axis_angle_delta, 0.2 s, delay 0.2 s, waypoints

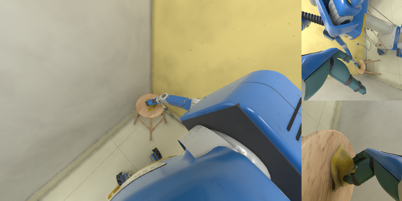R 596 -355 483, 50 -21 -84, 43 90 3, 37, tips 15 22 124, 21 76 126, 5 73 124. L 299 362 1043, 46 -21 -87, 42 91 0, 95, tips 15 8 124, 21 -102 126, 4 -101 126. Base. Head -33 53. Camera 115 -40 1281, 51 -33 -80, -54 -84 0

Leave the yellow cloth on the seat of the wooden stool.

right position: -0.4 0.3 4.8; gripper: 5.3; thumb: 0.0 -0.8 0.0; index: -0.1 0.4 -0.1; middle: 0.0 1.3 0.1
left position: 0.0 0.0 0.0; rotation: -0.57 -0.81 -0.13 0.7; gripper: 9.5; thumb: 0.0 0.0 0.0; index: 0.0 0.2 0.0; middle: 0.0 0.1 0.0
base: 0.1 0.0 0.1
head: 0.0 -1.0
